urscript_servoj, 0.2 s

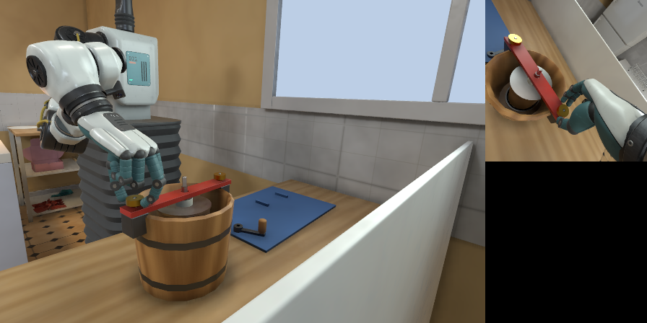R joints 39 19 86 35 -92 -25, 586 -306 202, -1 -1 -100, 87 49 -1, 31, tips 15 24 125, 24 70 126, 6 69 125, -10 40 65, -21 39 59. Torso joints 421. Base. Camera 986 -513 366, -62 75 -23, 76 65 4
servoj([0.6721, 0.3303, 1.5056, 0.6125, -1.6060, -0.4375])
rq_move(173)
set_thumb([0.015, 0.024, 0.125])
set_index([0.024, 0.070, 0.126])
set_middle([0.006, 0.069, 0.125])
set_ring([-0.010, 0.040, 0.065])
set_little([-0.021, 0.039, 0.059])
set_torso([0.421])
set_base([0.000, 0.000, 0.0000])

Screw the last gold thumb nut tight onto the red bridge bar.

servoj([0.8059, 0.3671, 1.2786, 0.8476, -1.7238, -0.8689])
rq_move(174)
set_thumb([0.014, 0.024, 0.125])
set_index([0.023, 0.070, 0.126])
set_ring([-0.010, 0.040, 0.066])
set_little([-0.021, 0.039, 0.060])
set_base([0.000, 0.000, -0.0002])
